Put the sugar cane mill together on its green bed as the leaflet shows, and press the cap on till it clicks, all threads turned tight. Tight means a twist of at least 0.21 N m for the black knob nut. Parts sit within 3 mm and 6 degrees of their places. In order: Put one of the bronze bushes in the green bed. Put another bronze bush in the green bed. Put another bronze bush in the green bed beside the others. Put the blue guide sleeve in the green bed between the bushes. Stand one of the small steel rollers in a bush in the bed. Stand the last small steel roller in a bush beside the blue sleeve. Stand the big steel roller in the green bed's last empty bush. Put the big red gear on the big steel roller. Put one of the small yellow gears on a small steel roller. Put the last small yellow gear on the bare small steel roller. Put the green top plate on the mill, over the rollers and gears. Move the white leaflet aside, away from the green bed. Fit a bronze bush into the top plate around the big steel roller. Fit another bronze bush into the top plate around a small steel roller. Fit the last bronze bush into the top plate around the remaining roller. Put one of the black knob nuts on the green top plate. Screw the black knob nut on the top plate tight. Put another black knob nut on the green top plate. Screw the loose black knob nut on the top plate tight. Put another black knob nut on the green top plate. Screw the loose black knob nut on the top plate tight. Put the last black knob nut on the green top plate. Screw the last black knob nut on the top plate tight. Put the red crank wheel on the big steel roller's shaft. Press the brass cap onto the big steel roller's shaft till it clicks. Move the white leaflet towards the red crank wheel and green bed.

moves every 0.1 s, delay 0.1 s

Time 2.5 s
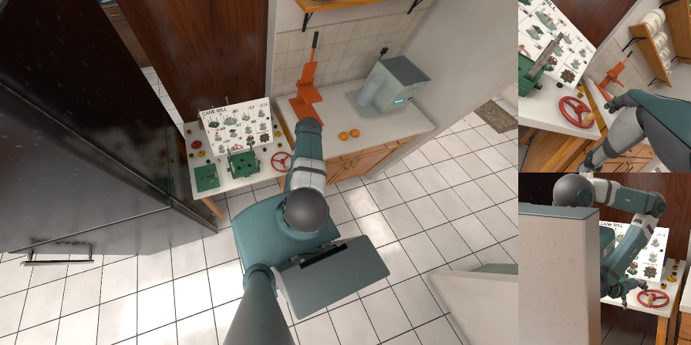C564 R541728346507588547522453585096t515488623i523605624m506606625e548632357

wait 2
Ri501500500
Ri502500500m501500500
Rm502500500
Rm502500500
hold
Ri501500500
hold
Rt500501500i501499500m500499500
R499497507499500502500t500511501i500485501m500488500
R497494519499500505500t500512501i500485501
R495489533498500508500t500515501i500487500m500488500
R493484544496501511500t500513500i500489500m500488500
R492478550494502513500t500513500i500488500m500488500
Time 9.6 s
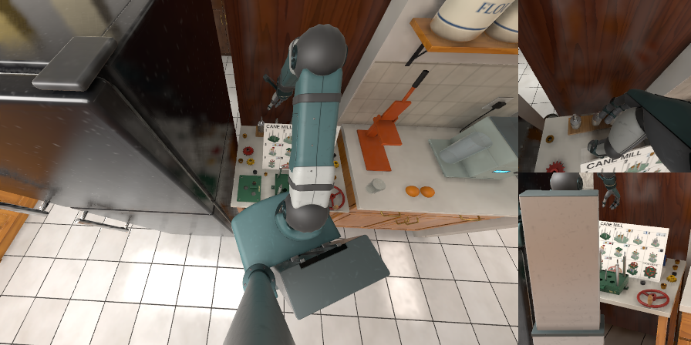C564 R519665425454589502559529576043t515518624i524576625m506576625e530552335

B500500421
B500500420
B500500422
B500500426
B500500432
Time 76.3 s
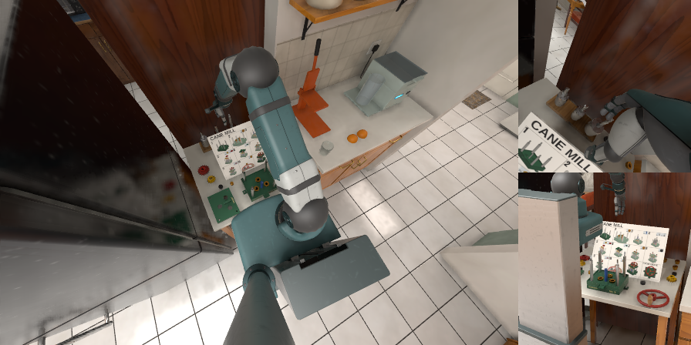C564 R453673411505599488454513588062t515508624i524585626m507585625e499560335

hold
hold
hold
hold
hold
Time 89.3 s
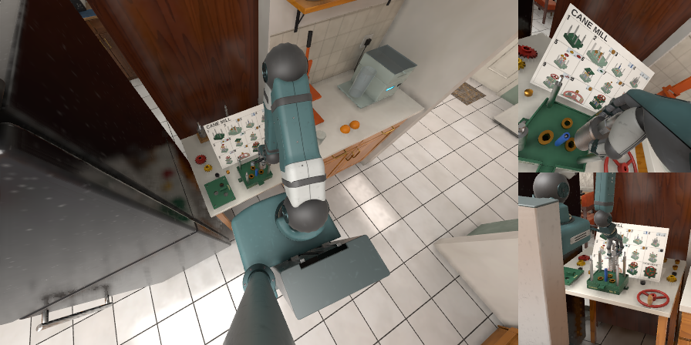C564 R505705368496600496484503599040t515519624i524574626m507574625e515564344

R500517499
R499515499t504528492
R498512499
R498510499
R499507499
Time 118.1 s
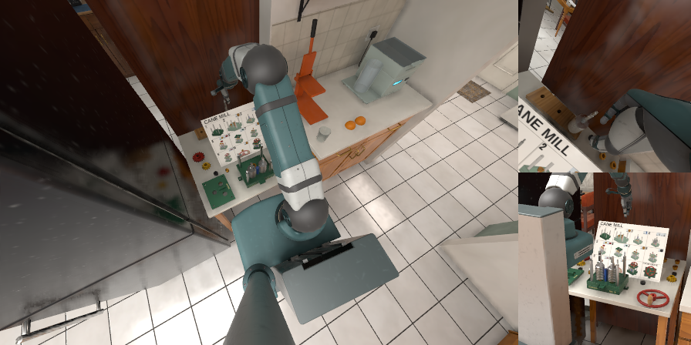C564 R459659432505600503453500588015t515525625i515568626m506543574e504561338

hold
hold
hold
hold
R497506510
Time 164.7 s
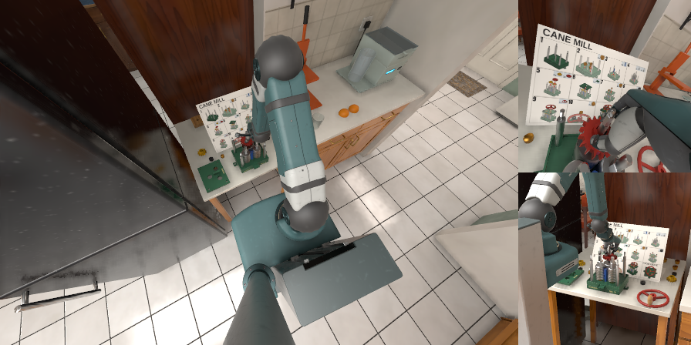C564 R484689392468595504508499600014t516527624i515566625m507545563e511556337

R498501500500490492500
R499501500500490492500
R499501500500489492500
R499502500501489492500
R499502500501489492500
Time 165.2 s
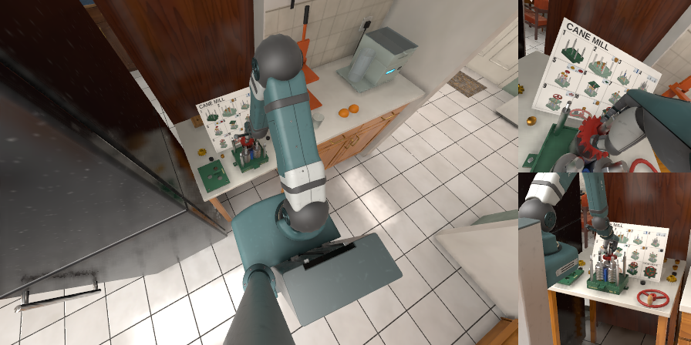C564 R484689392482598499489499599014t516526624i515565625m507545563e510555336

R499501500501492494500
R500501500
R501502500500502501500
R502501501499507505500
R502501500499510507500
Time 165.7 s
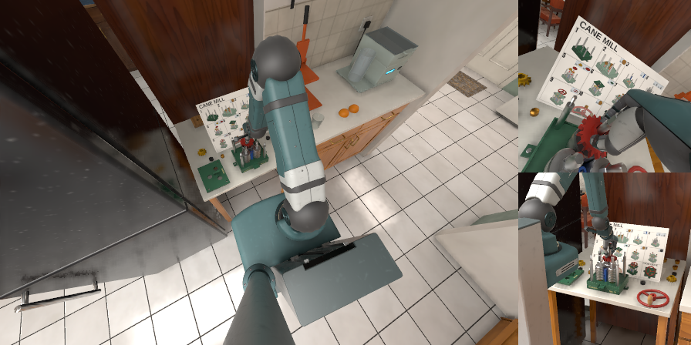C564 R484690392487599499483499598014t516526624i515565625m507545562e509556336

R503500500499511508500
R503500500499510508500
R502500500500510508500
R502501500500509507500
R502502500500508506500
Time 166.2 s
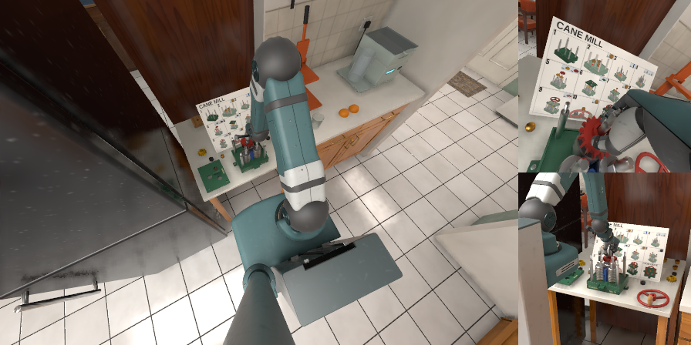C564 R484691392473596501501499600014t514526624i515565625m507545562e510557337

R502504500500505504500
R502506500
R501508500
R501508501
R501506500
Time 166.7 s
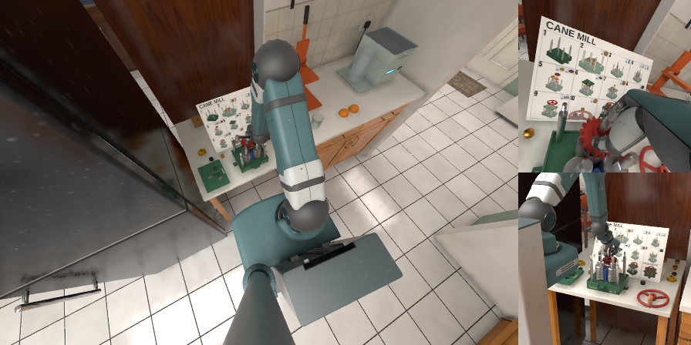C564 R484693392469595503507499600014t513526624i515565625m507545562e510560339

R501504500
R501503500t504518495
hold
hold
hold
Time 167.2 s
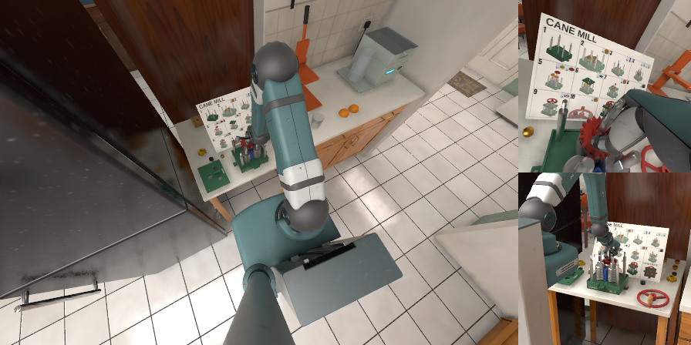C564 R484694392469595503507499600014t514526624i515565625m507545562e509561340

hold
hold
R500499500
hold
hold
Rt505519495i503483495
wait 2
R500499500
hold
R500500500t503513497i501488497
Rt501504499i500496499
Rt500499500i500501500
Rt500497500i500503500
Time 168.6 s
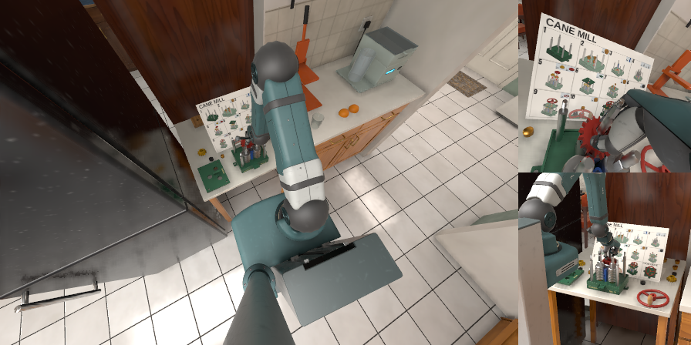C564 R484694392469595503507499600015t515526624i516566625m507545562e509560340

Rt500496500i500504500
hold
Rt500497500m500500501
Ri499502500m500499505
Rm500498507
Ri499502500m500498508
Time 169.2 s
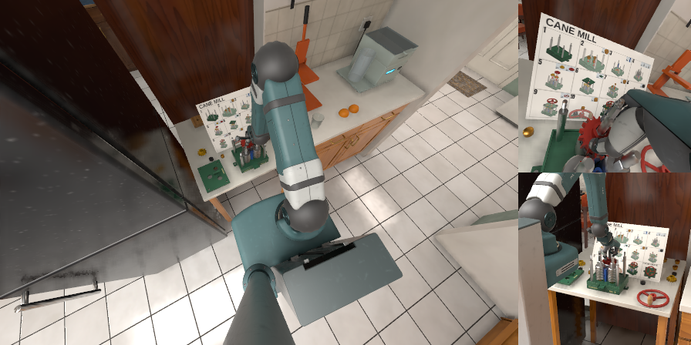C564 R484694392469595503507499600022t515521624i516571625m507545564e509560340

R500497500m500500506
R500487500m500500505
R500474500
R499458500
R493453499501498500500
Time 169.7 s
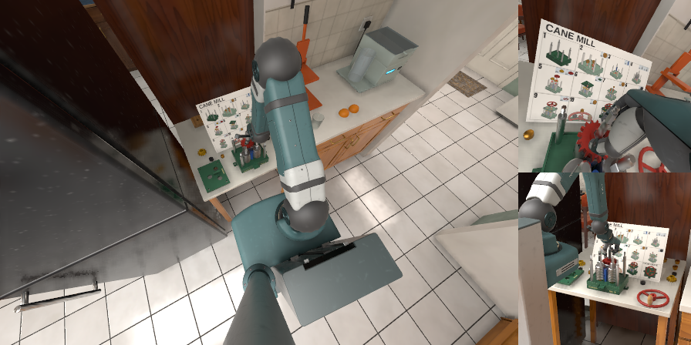C564 R484687392469595503507499600022t515520624i515573625m507543574e512553333

R475467498502493499500
R459490496503488498500
R450512497503486498500
R449526497503485498500
R449532496503485497500
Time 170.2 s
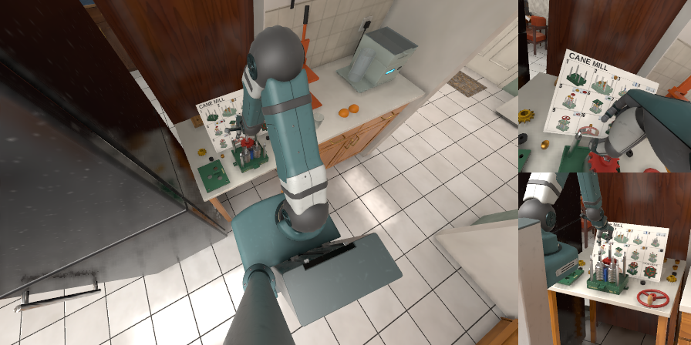C564 R468679391471596502490495599022t515520624i515573625m507543574e504553330

R450533496503485496500
R449533495503484495500
R449533494503484495500
R449533496503485496500
R450532499503487497500
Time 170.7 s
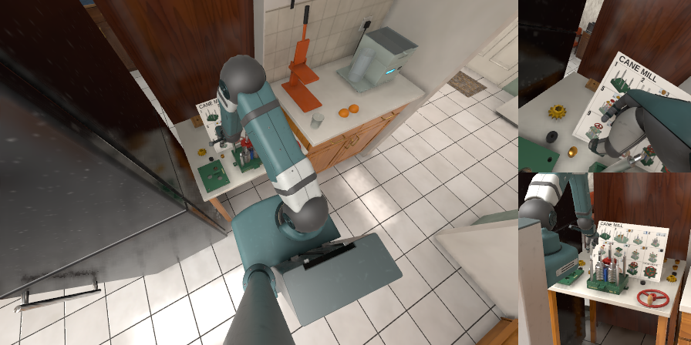C564 R443696389479598500463492592022t515520624i515573625m507543574e488569335

R450532504501490498500
R452531509499493498500
R456529514498496499500
R462526515498498499500
R471522513498499500500
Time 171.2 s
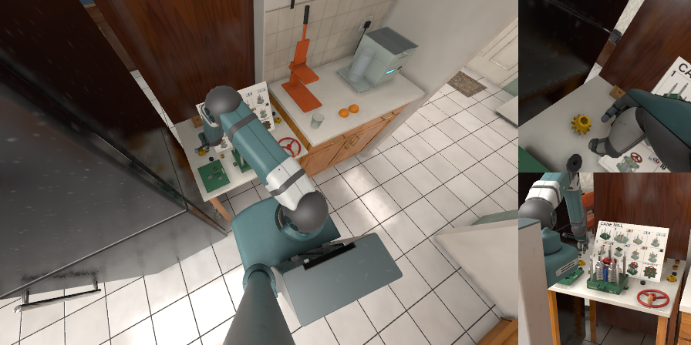C564 R421710392483599497450494586022t515520624i515573625m507543574e478585337

R479518510499499500500
R489513506
R496508503
R500504501
hold
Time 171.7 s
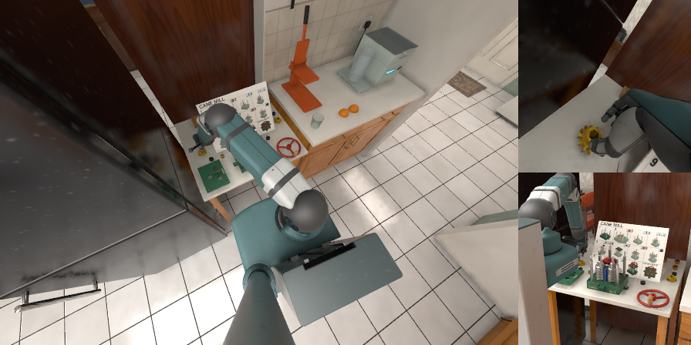C564 R412719396484599494449497586022t515520624i515573625m507543574e474598338

hold
hold
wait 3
R500506500
R500512500
R500514500
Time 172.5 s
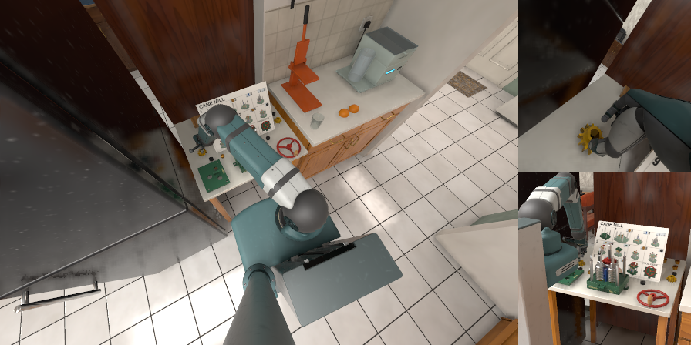C564 R412721396484599495449496586022t515520624i515573625m507543574e474599338

R500512500
R500509500
R500506500
hold
hold
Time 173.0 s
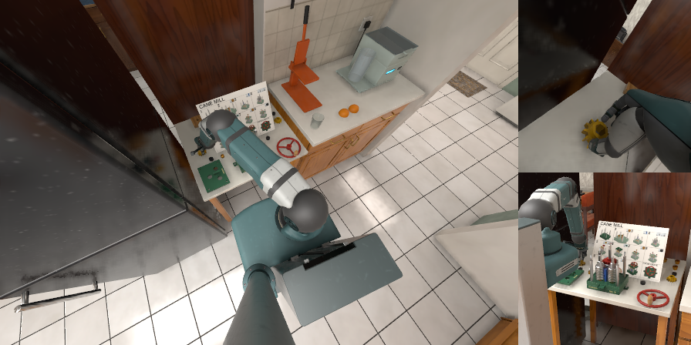C564 R411726396484599495449496586022t515520624i515573625m507543574e473604338

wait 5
Rt500505500i500495500
hold
Rt500502500i500495500
Rt500499500i500495500
Rt500504499i500497499
Rt501508498i501493498m500500498
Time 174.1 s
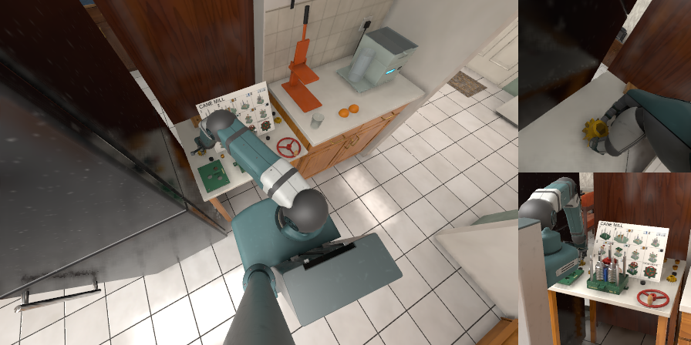C564 R411726396484599495449496586018t515522625i515568626m507543574e473604338

Rt501510498i501493498m500500497
Rt501510498i501492498m500500497
Rm500500497
Rm500500497
Rt501511498m500500497
Ri501492498m500500497
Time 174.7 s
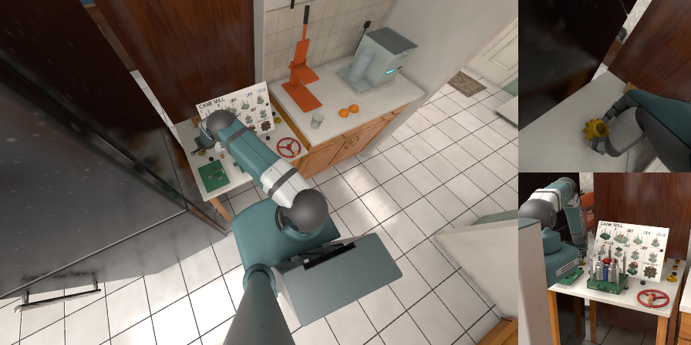C564 R411726396484599494449496586017t515523624i515567625m507543569e473604338

Rm500500497
Rt500506499i501494499m500500497
Rt500503500i501497500
Rm500501499
hold
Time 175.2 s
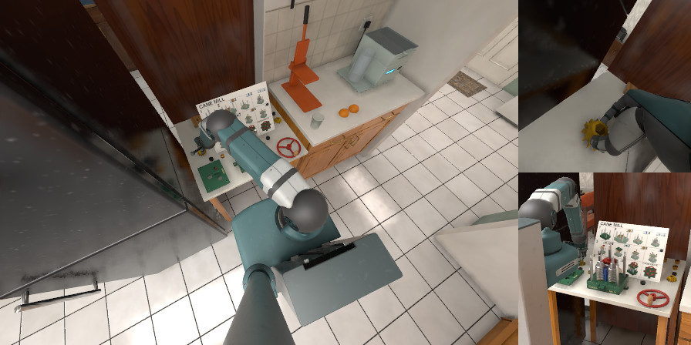C564 R411726396484599495449496586014t515526624i516566625m507543565e473604338

Rt500505499i500495499
R500501500500498499500
R499501500502496497500
R499502499503493495500
R499502499504491494500t500506499i501494499
R499502499504490494500
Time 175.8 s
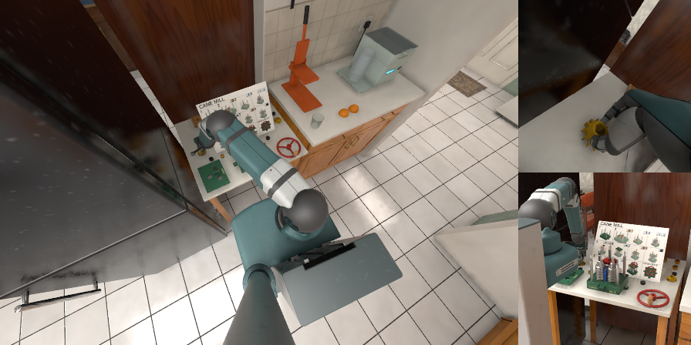C564 R411726396488599496444497583014t516526624i515566625m507544565e473604338

R499502499504492495500t499506499i501493499
R501495499503494497500t499508498i501492498m500500499
R503483498t499509498i501490497m500501499
R512470496500500499500t500507499i501492498m500501498
R526462491498503499500t501506499i501493499
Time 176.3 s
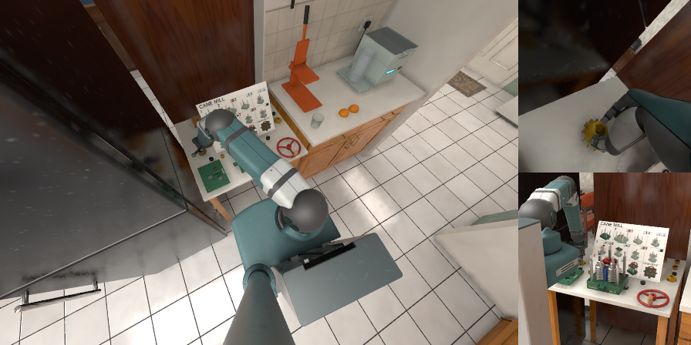C564 R412722396495600501434496575014t515526624i515566625m507545564e474597337

R538461486498504499500t501505499i501495499m499500500
R543462484498504498500t501507498i501494498
R545464483498504498500t501508498i501492498
R545465483497505498500t501510498i501491498
R545465482497505498500i501490498m500500499
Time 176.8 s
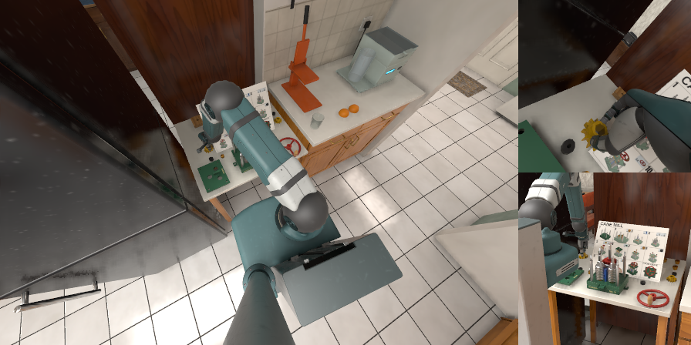C564 R430704389497600499439499579014t515526624i515566625m506545564e481576335

R544464482497505498500t501512497i502489497
R545464483497505498500t501511497
R546464484498506498500
R547465487498507499500i501489497
R548466491499509500500
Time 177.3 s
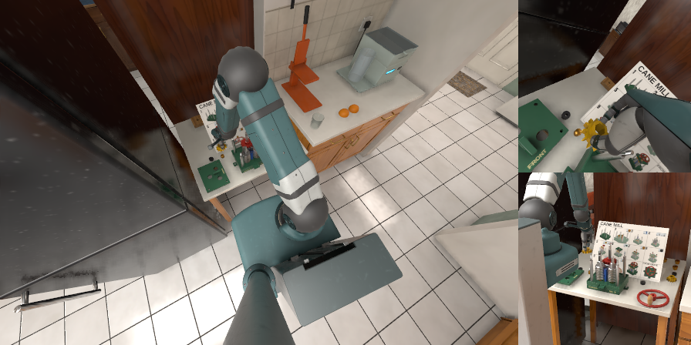C564 R455685379499600495448504585013t515527624i516565625m506545563e498551325

R549472495501510501500
R550481498503510501500
R545492499504508501500
R537501500504506501500
R525506501503504500500
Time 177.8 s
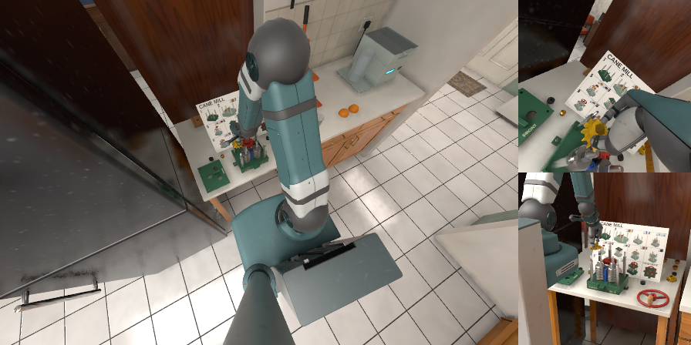C564 R477675377496600499461499592014t515526624i516565625m506545563e510542320

R513508501502502500500
R505506501
hold
hold
hold
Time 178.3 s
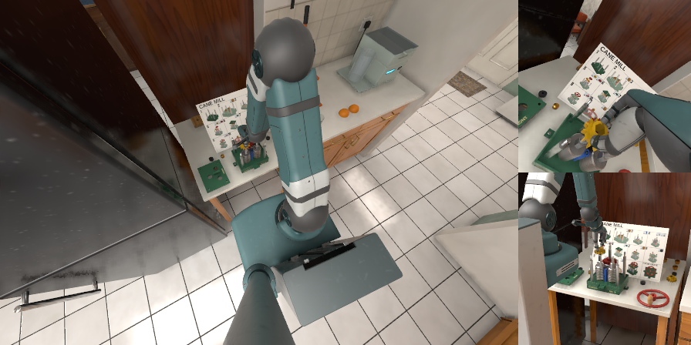C564 R482678377496600502464496593014t515526624i516565625m506545563e511544322

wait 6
R500502499
R500506498
R500511499
R500515500
R501517501
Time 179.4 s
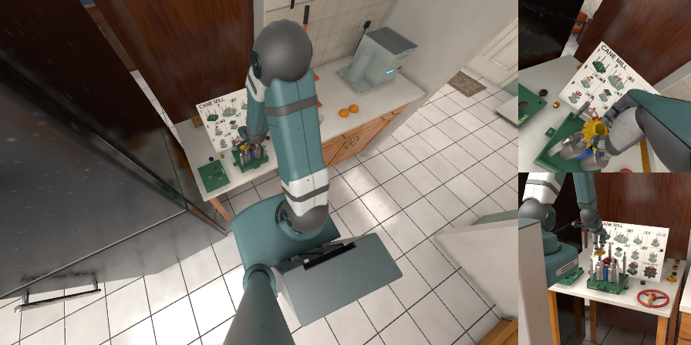C564 R482680377496600502464496593014t515526624i516565625m506545563e510545324

R501516501
R501513501
R501510500
R501505500
hold
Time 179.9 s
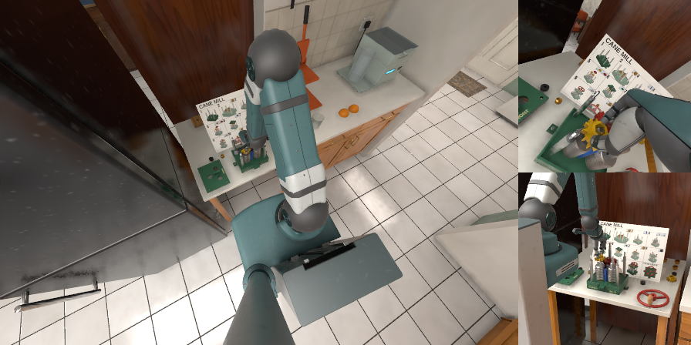C564 R483688377496600502464497593014t515526624i516565625m506545563e507551330

hold
hold
R501502500
R500504500
R500505500499502501500
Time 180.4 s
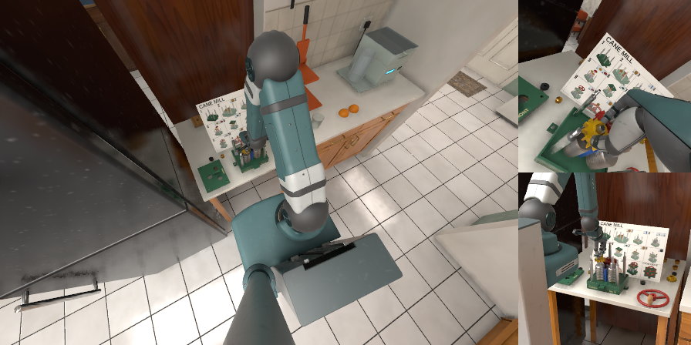C564 R483689377496600502464496593013t515526624i516565625m506545563e507552331

R501504500499503502500
R502503500499506504500
R502502500498508506500
R501502500498508506500
R501503500499507505500
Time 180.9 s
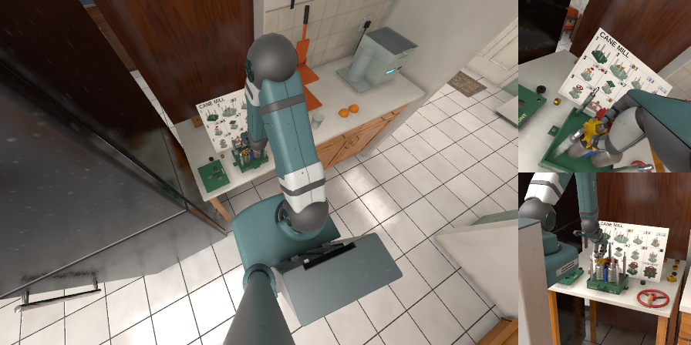C564 R483691377489599500473497596014t515526624i516565625m506545563e507554332

R501504500
R501505500500502501500t502511498
R500505500
R500504500
R500503500
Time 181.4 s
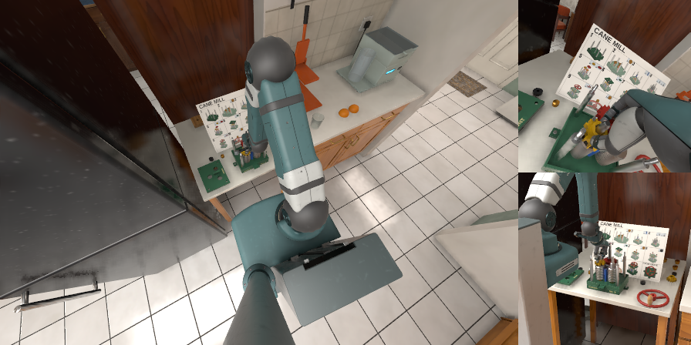C564 R483693377486599500478497598014t515526624i516565625m506545563e507556334

R501503500
hold
hold
hold
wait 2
R500500500t501506499i500494499
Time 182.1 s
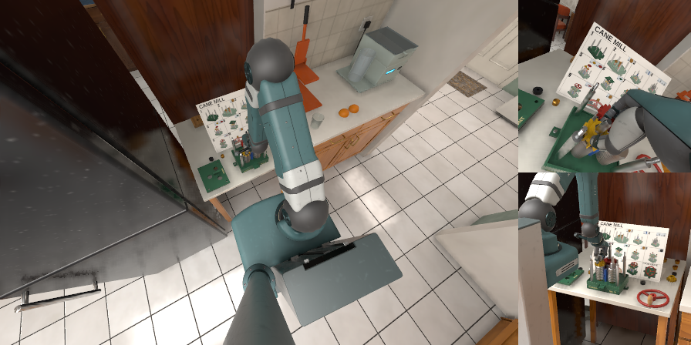C564 R483694377486599500478497598014t515526624i516565625m506545563e506557335

R500500500500500500500t499500500i500500501
Rt500498500i500502500
Rt500496500i500504500
Rt500495500i500505499m500500502
Ri500505500m500499507
Rt500498500i500503500m500499508
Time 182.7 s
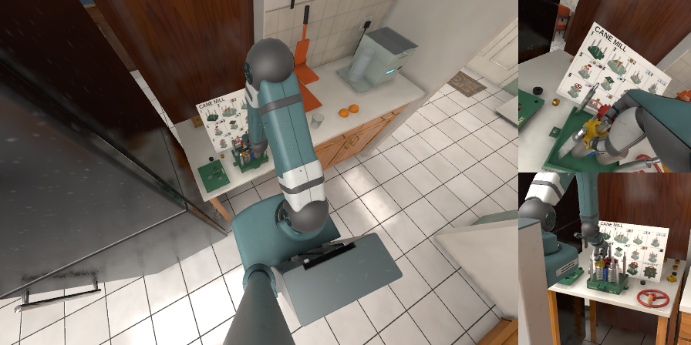C564 R483694377486599500478497598020t515522625i515569626m506545563e506557335

Rm500499508
Rt500501500m500500502
Rm500500502
R500494500m500500502
R500482500
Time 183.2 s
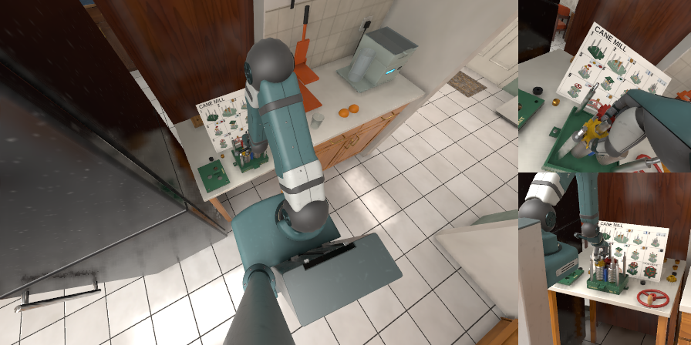C564 R483694377486599500478497598022t515521625i515572626m506544571e506557335

R500468500m500500502
R501455501
R507452507500502500500
R516458517500505500500
R524474528500508500500
